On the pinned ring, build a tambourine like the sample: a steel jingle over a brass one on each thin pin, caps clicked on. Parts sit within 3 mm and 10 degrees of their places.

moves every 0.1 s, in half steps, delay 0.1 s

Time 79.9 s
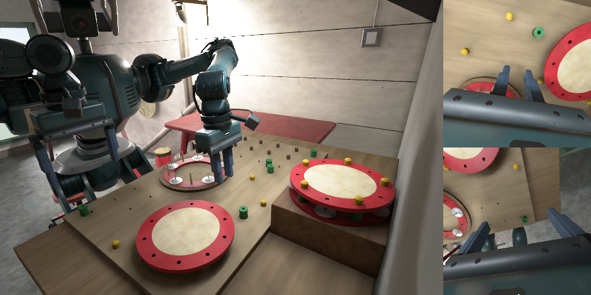C523 R430555358500600500436500423110e360501330 L501575373508599494436500423028e499509450

L541506426493500493500
L532506443493500491500
L521504463493500493500
hold
hold
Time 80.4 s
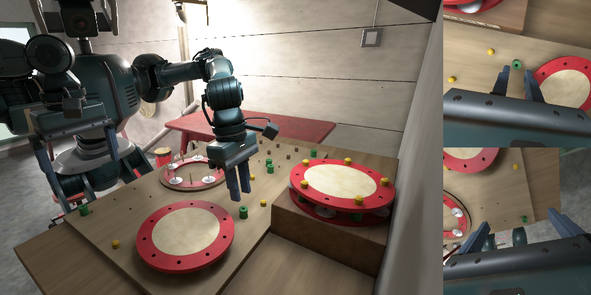C523 R430555358500600500436500423110e360501330 L508576360513599489437500423028e492514440

L502500500
hold
hold
L504522499
L506542499
L504552499
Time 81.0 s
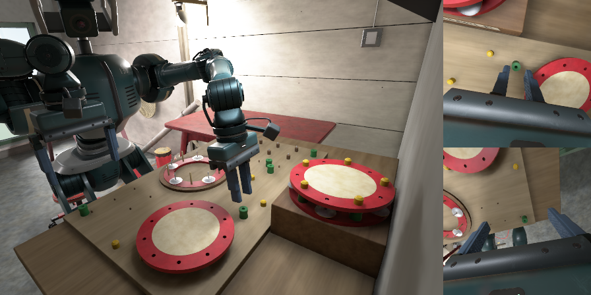C523 R430555358500600500436500423110e360501330 L509579360513599489437500423028e492516440

L502548500
L500536500
L500520500
hold
hold
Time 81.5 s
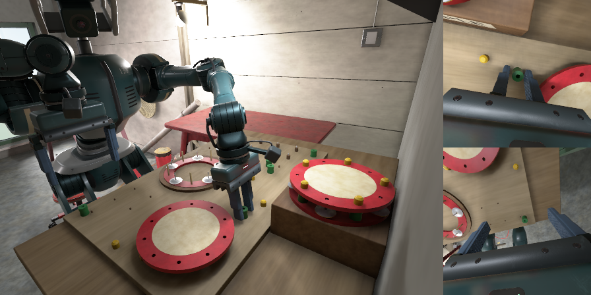C523 R430555358500600500436500423110e360501330 L510588360513599489437500423028e492521439

L500500500500500498482
hold
hold
hold
L500498500
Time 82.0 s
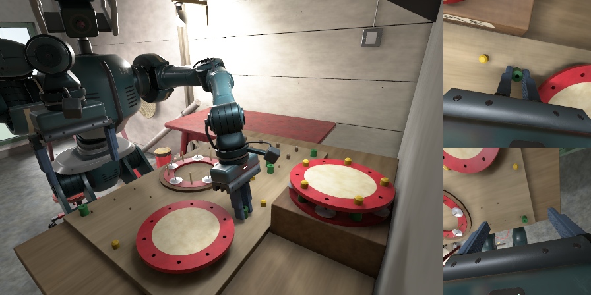C523 R430555358500600500436500423110e360501330 L510588360514598489437501423018e492520439

L500484500
L497466504
L485452516e511460520
L468448531e520448536
L446458554e528446549
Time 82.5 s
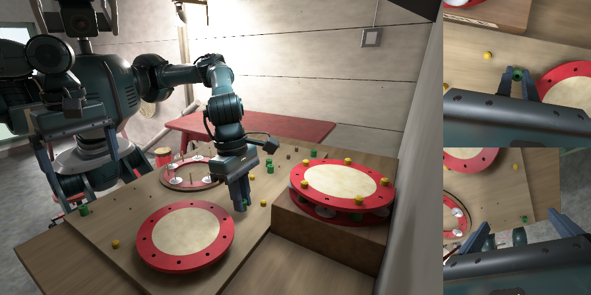C523 R430555358500600500436500423110e360501330 L507580362514598489436500423018e495513443

L429472571e530450560
L422484578502500502500e526456561
L421490580e519462554
L421498580e514468547
L422502578
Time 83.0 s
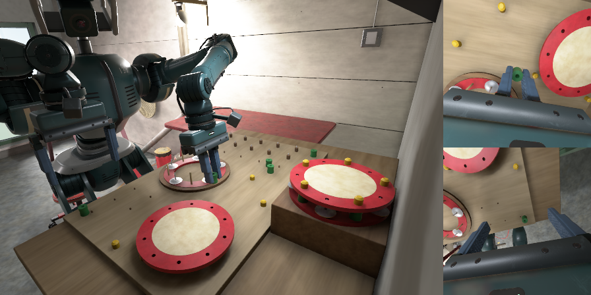C523 R430555358500600500436500423110e360501330 L487574383514598489436500423018e501501458

L436502564
L454502545
L476502522
L491500507
hold
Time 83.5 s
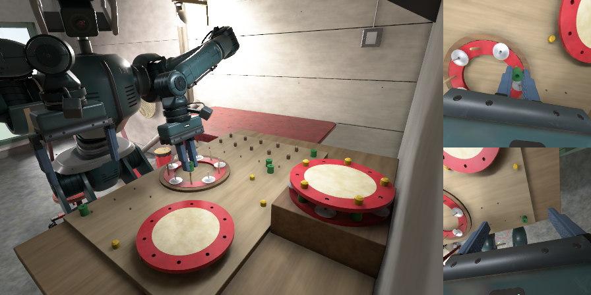C523 R430555358500600500436500423110e360501330 L476575393514598489437500423018e502499462

L500500500
hold
L500504498
L503510496
L502514498
L500518500
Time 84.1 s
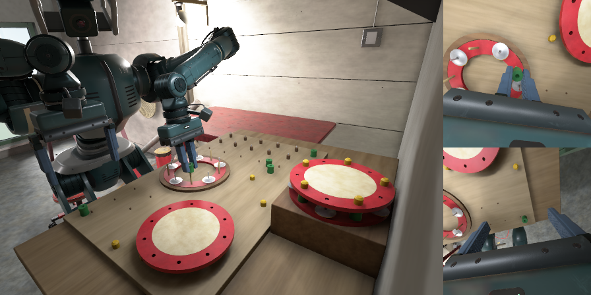C523 R430555358500600500436500423110e360501330 L477576393514598489437500423018e502500462

L500534500
L502552500
L500544500
L500526500
L500512500
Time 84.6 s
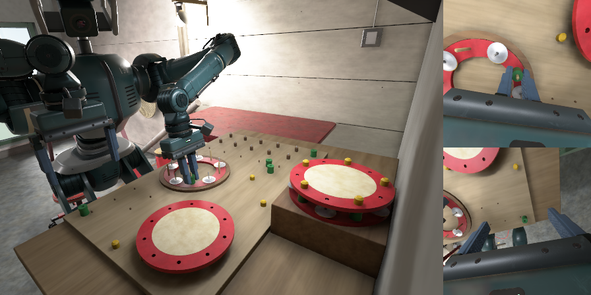C523 R430555358500600500436500423110e360501330 L476585393514598489436500423018e503504460

L500504500
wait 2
L500502500500500502510
hold
L500502500500500500500
hold
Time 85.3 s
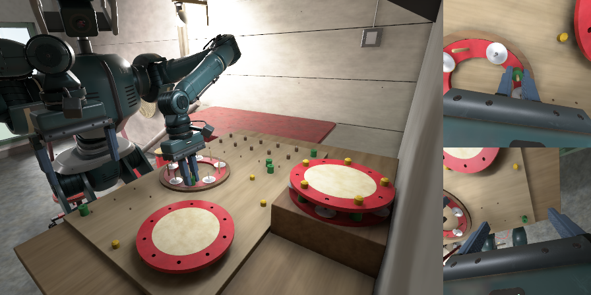C523 R430555358500600500436500423110e360501330 L477586393513598489437500423018e503505460

hold
hold
hold
hold
L500490500
L500474500e497484506
